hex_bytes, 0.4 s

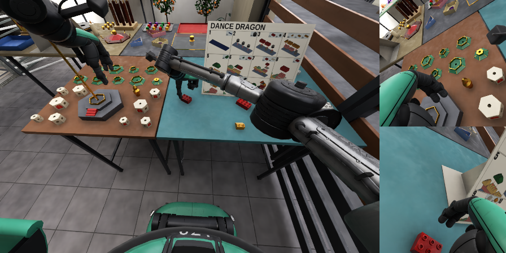R -22 390 474, 0 100 0, 60 0 80, 64, tips 15 7 124, 23 85 126, 6 87 125, -10 40 66, -21 39 59. L -264 225 365, -1 100 0, 23 0 -97, 60, tips 15 -9 125, 23 -84 126, 6 -84 125, -10 -41 66, -22 -39 60. Base. Head 3 44. Camera 1225, -1 82 57, 100 1 0

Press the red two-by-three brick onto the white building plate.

8028058CC80080081D6E48008517FF7FF7B77FF7FF7CC7FF800800800800800800800800800800800800605800800800800800800800800800800800800800800800800800800800800
